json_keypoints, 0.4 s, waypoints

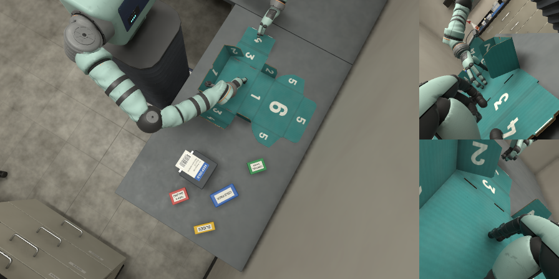R 502 3 811, 2 3 -100, 28 96 3, 81, tips 13 -13 102, 18 86 105, 3 94 104. L 482 275 847, 0 -31 -95, -2 95 -31, 21, tips 14 -17 89, 13 -66 92, 5 -37 63. Base. Camera 612 -401 1888, -8 14 -99, 87 50 0
{"right": {"points": [500.1, 0.1, 931.0, 488.1, -45.0, 809.5, 516.0, 51.6, 812.6], "thumb": [12.8, -12.8, 102.4], "index": [17.6, 86.5, 105.1], "middle": [2.9, 93.6, 103.6]}, "left": {"points": [481.6, 312.0, 961.3, 481.9, 294.8, 840.7, 482.5, 255.4, 853.5], "thumb": [13.6, -17.1, 88.5], "index": [13.1, -65.6, 91.7], "middle": [5.0, -36.6, 62.6]}, "base": [0.0, 0.0, 0.000]}

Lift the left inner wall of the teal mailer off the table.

{"right": {"points": [500.0, -0.4, 916.9, 487.7, -44.8, 796.3, 513.6, 46.9, 797.6], "thumb": [12.6, -8.0, 104.3], "index": [17.4, 87.6, 104.4], "middle": [3.7, 88.4, 105.7]}, "left": {"points": [484.7, 308.0, 930.0, 484.7, 282.1, 810.7, 485.4, 240.9, 828.1], "thumb": [13.7, -13.1, 90.5], "index": [12.7, -65.5, 91.9], "middle": [5.3, -36.8, 63.3]}, "base": [0.0, 0.2, 0.001]}
